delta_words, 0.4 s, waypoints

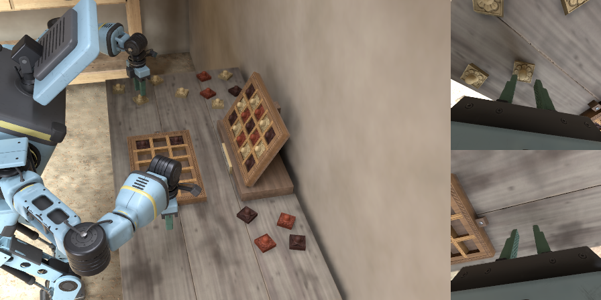R -137 1157 998, 0 100 -1, 22 -1 -98, 30. L -312 1178 1710, 0 100 0, 59 0 -81, 36. Base. Camera 1238, 2 66 75, 100 -3 0

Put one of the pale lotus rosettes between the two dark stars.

R right 0 tipaway 0 L left 1 down 2 away 8 ccw 2 B499500500
